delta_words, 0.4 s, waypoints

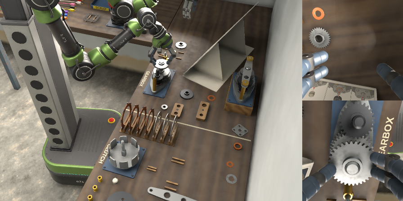R 39 932 1143, -2 100 -1, -99 -2 10, 46, tips 0 -31 143, 12 32 146, -12 32 146. L 201 885 1494, 0 100 0, 50 0 87, 67, tips 0 43 145, 12 -42 147, -12 -42 147. Base. Camera 1863, -1 72 69, 100 1 0

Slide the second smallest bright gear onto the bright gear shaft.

R down 26 tipaway 0 close 15t500530489i500475493m500475492 L right 0 open 1t500501500i500500500m500500500 B500500500
